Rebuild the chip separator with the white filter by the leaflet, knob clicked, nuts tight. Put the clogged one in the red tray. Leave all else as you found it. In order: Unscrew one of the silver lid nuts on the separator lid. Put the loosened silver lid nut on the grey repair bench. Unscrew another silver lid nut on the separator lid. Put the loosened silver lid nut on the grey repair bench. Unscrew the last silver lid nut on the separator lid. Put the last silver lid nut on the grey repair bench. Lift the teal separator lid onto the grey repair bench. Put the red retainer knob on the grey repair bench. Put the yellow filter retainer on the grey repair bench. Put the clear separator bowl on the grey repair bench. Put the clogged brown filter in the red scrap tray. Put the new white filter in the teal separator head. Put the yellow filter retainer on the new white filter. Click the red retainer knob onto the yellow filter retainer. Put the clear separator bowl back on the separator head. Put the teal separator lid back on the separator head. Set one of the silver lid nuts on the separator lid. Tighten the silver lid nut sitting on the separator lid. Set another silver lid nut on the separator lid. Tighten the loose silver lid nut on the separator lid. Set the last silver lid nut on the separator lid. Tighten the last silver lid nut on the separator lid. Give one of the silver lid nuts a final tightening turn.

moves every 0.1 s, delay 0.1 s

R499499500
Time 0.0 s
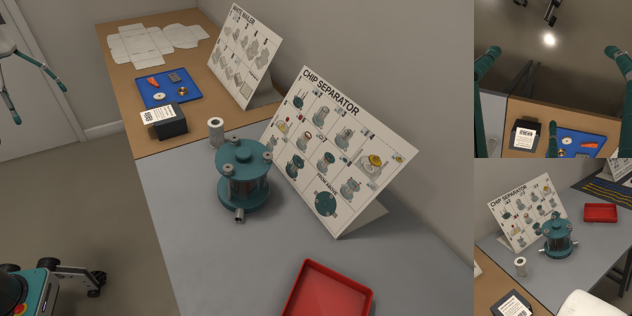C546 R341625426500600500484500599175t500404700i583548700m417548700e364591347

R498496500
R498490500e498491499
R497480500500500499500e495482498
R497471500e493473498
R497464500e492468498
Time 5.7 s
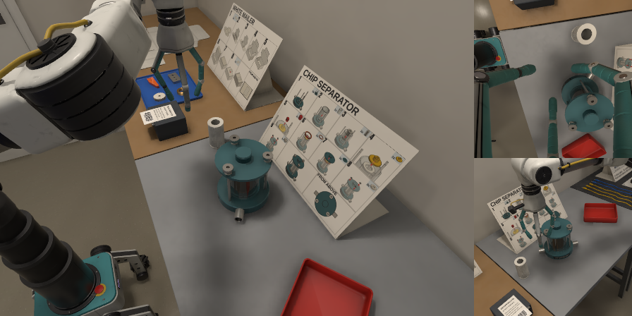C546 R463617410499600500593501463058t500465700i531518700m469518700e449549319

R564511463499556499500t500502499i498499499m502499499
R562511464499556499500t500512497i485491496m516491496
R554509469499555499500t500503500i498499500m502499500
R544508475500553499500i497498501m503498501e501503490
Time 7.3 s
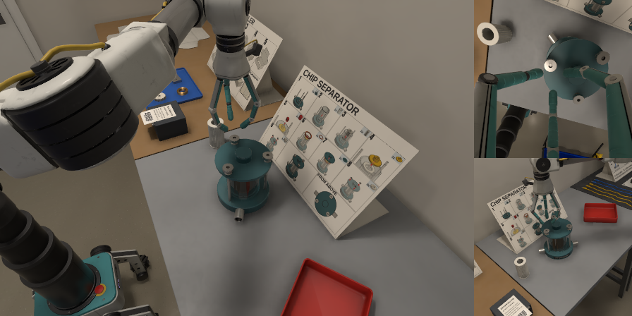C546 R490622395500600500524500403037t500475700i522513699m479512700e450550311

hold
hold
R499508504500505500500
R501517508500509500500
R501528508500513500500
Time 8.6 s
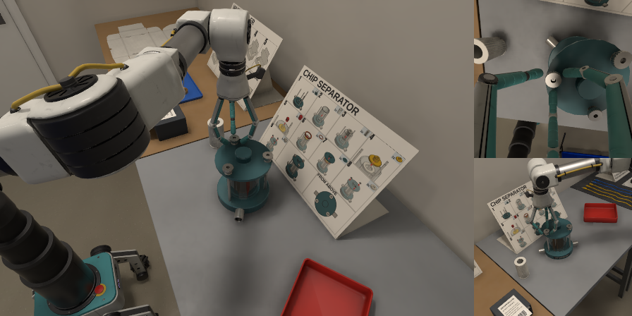C546 R491637397500600500508500400037t500475700i522513699m479512700e452556314

hold
R498499501
hold
Rt500503500i498499500m502498500
Rt500506500i496497500m504497500
Rm504497500
Rt500505500i496498500m505498500
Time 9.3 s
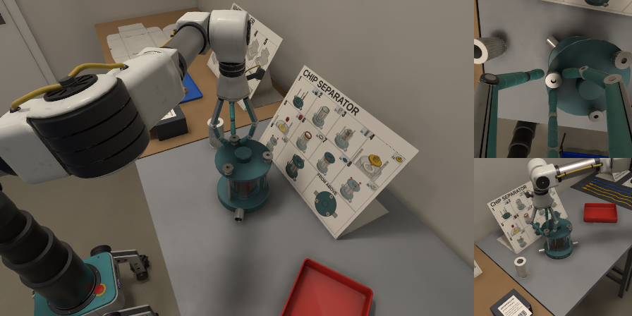C546 R491637397500600500508500400030t500479700i519511699m481510700e452556314

Rt500504499i496498499m504498499
Rt500509497i489494496m510494496
R498499500500496500500t500511496i485491495m513492495
R498498500500476500500t500512496i484491494m514492495
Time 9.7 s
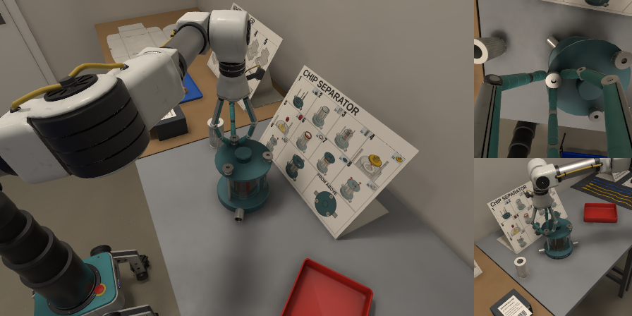C546 R491637397500600500509500400023t500483699i517510699m485508699e452556314

R498498500500451499500t500512496i483490494m515492495
R498498500500432499500i484490494e502509498
R498498500500422500500
R498498500500419500500i485489494m516493494
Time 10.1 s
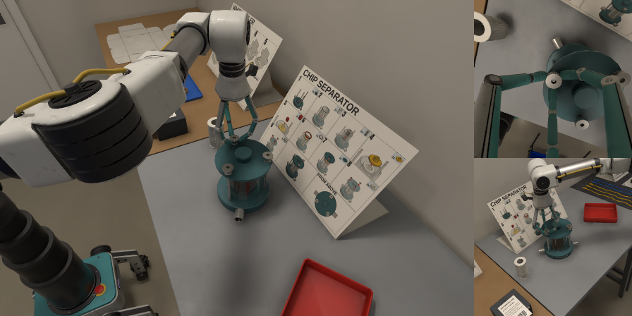C546 R491637397500600500554500416022t500483699i516510699m485508699e452559313

R499498500500418500500e502509500
R499498500500417500500t500513496i482487493m519491493
R498498501500417500500t500515495i480486492m521490492
R498498501500417500500t500517494i477485490m523489490e502510501
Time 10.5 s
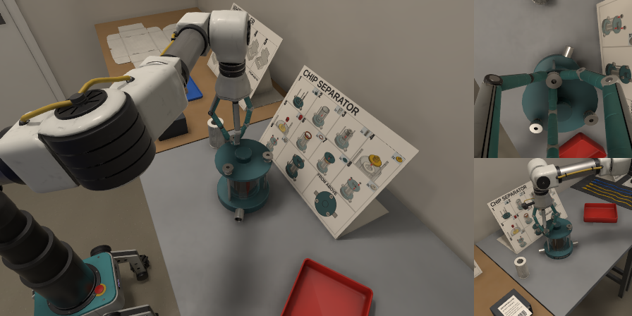C546 R491637397500600500600500500022t500484699i516510699m485508699e453562313

R498498501500417500500
R498498501500417500500e501507500
R498498501500417500500m524489490
R498498501500417500500
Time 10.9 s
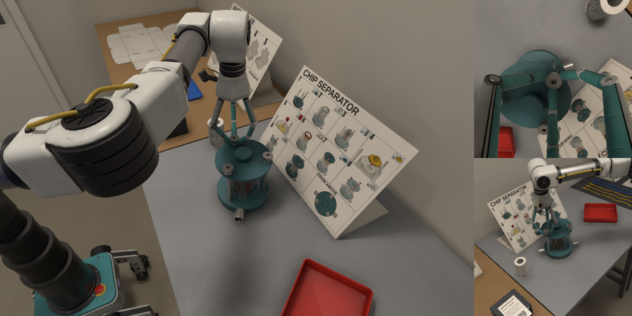C546 R491637397500600500571500571022t500484698i516510699m485508699e453564313

R497498502500417500500e501507501
R497498501500417500500
R497498501500416500500
R497498501500416500500
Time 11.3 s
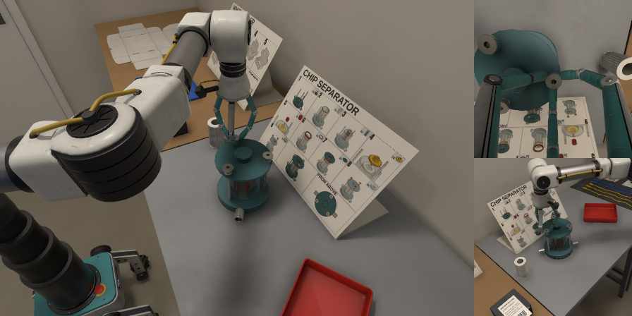C546 R491637397500600500489500599021t500484698i515510699m485508699e454566312

R496498501500417500500e501505501
R496498501500417500500e501503499
R496498501500417500500i479484490m525491490e500501501
R496498500500417500500
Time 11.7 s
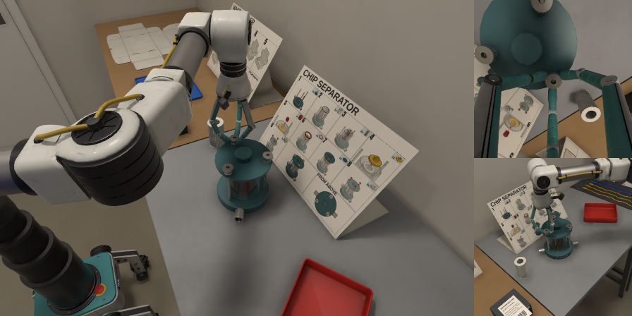C546 R491637397500600500416500554021t500483699i515509699m485508699e454568312

R497498500500417500500
R497498500500417499500e501507500
R497498500500417499500
R497498499500417499500i477487491m523491491e501504501
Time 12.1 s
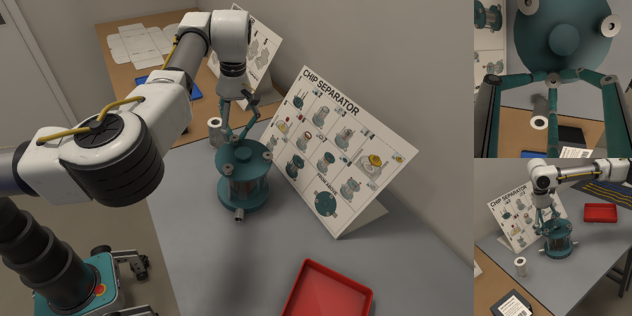C546 R491637397500600500405500468021t500483699i516508699m486508698e454569313

R497498499500421500500
R498498499500441500500
hold
hold
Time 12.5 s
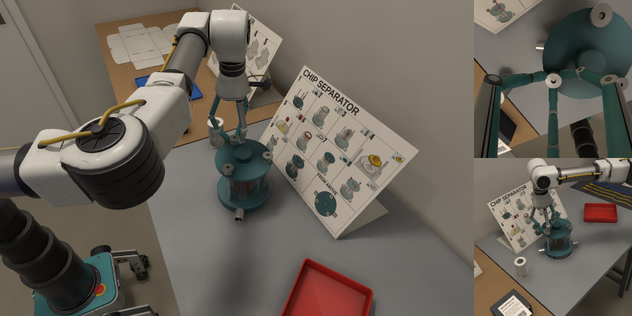C546 R491637397500600500455500411022t500483699i517508699m486508698e454570312

hold
R498498500
hold
Rt500513496i482490493m517492494
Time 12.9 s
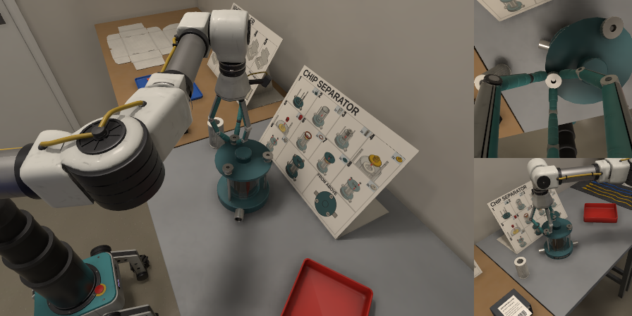C546 R491637397500600500462500408022t500483699i517509699m486508698e454571312

Rt500504499i494497498m506497498
R498497500499502500500t500499500i501500500m499500500
R498498500499504500500t500499500i501501500m499501500
R498498500500509500500t500499500i501501500m499501500
R498498500500528499500t500499500i501501500m498502500e500497500
R499499500500550499500t500495500i504503500m495503500
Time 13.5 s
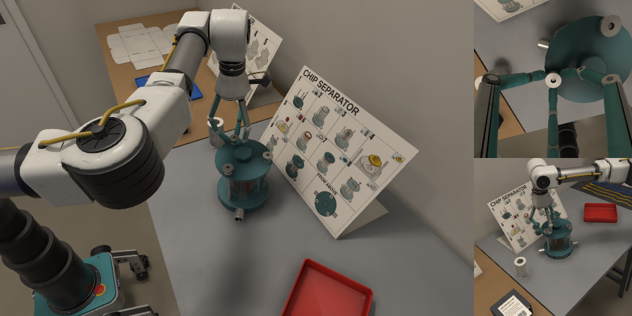C546 R491637397500600500456500410027t500480699i519510699m484509699e454570313

R499499500500568500500t500493500m494503500
R499499500500577500500e500497501
R498499501500580500500t500498500i501501500
R498498500500581500500m499501500e500493501
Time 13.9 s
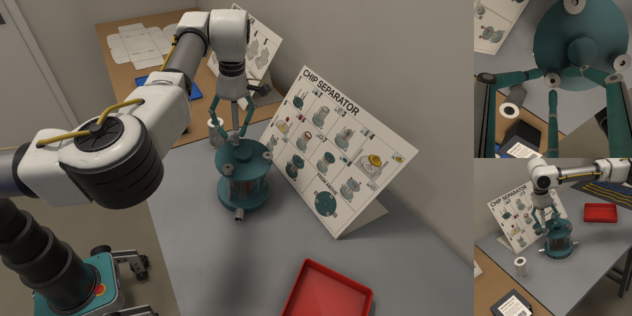C546 R491637397500600500405500469039t500473699i523512699m478513699e454569312

R498498501500581500500i500501500
R498498501500581500500
R498499501500581500500m500500501e499497500
R499499501500581500500
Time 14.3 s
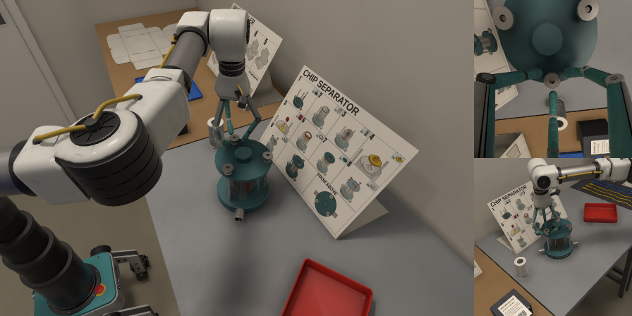C546 R491637397500600500410500544039t500474699i523513699m478513699e454568312

R498499500500581500500e499494500
R498499500500581500500
R499499500500581500500
R499498500500581500500e499493501
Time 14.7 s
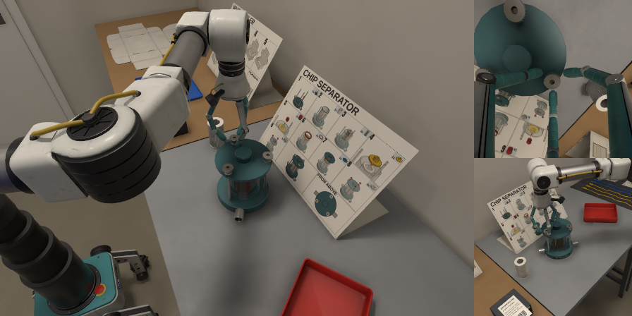C546 R491637397500600500476500597039t500474699i523513699m478513700e453566312

R499499501500582500500
R498498501500582500500
R498499501500582500500e499495501
R499499500500581500500
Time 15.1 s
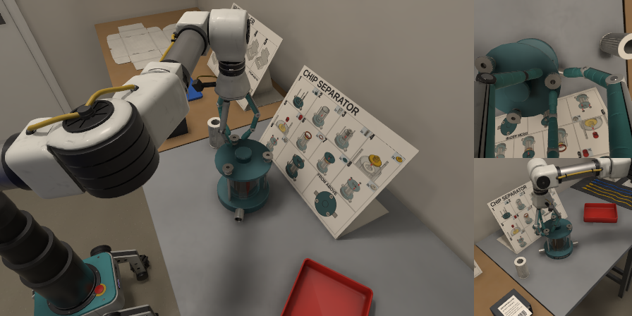C546 R491637397500600500559500581039t500474699i523513699m478513700e453564313

R499499500500581500500e499494501
R498499500500581500500
R498498500500581500500e498492499
R498498501500577500500
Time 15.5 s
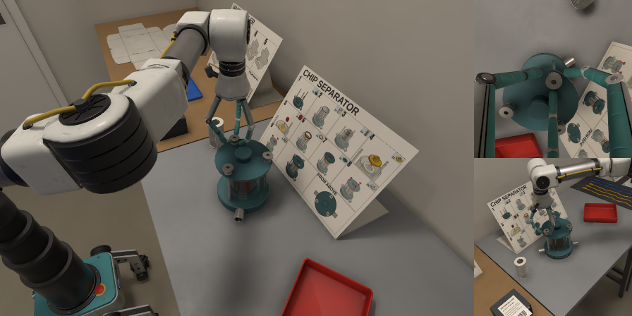C546 R491637397500600500600500506039t500474699i523513699m478513700e453561313

R499498500500557500500
R499499501500534499500
hold
hold
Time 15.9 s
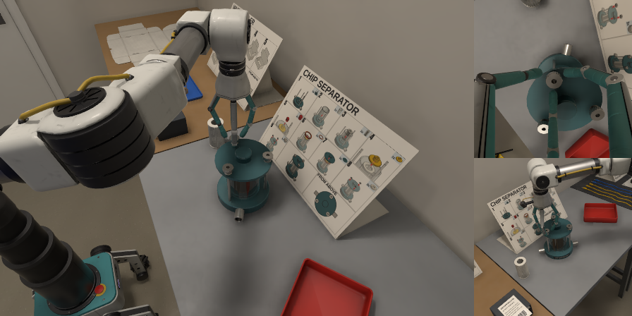C546 R491637397500600500586500449039t500474699i523513699m478513700e452560313

R498499500500501500500
hold
Rt500502500i498499500m503498500
Rt500507500i496498500m505497500
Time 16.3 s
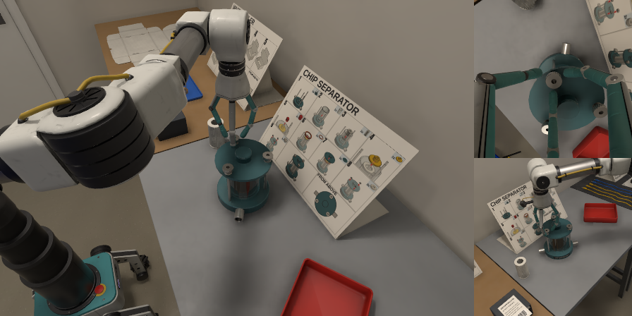C546 R491637397500600500585500447038t500474699i522513699m478513700e452560313

Rt500504500
Rt500504500i496498500m505497500
Rt500504500i496498500
Rt500501500i499499500m502499499
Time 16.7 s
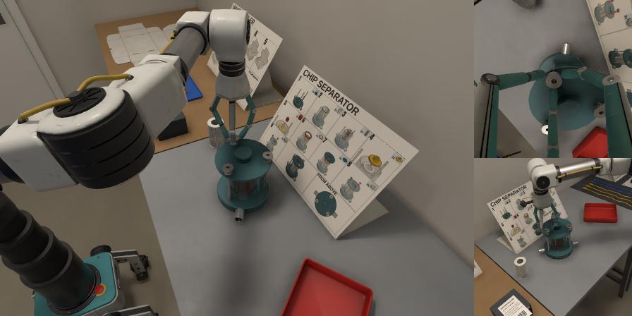C546 R491637397500600500585500447026t500480699i518511699m484510700e453560313

Rt500504499i493496498m507496497
Rt500510496i484491494m516491493
Rt500517494i476486490m524486490
R498498501
R498498501500496500500
R498497501500475500500e500501500
R498498501500451500500
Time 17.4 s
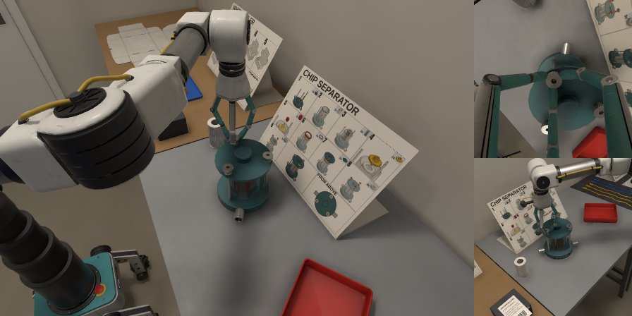C546 R491637397500600500586500449022t500483698i516510699m486508698e453560313

R498497501500432500500i478486491m523488491
R498498501500423500500e501508499
R498498501500419500500
R498497501500418500500
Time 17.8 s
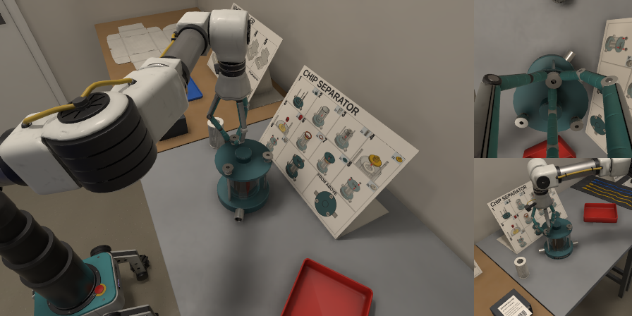C546 R491637397500600500599500516022t500483698i515511699m485508699e453562313

R498498501500418500500i480485491m525489490e501508499
R498498501500418500500
R497498501500417500500
R497498501500417500500e501506500
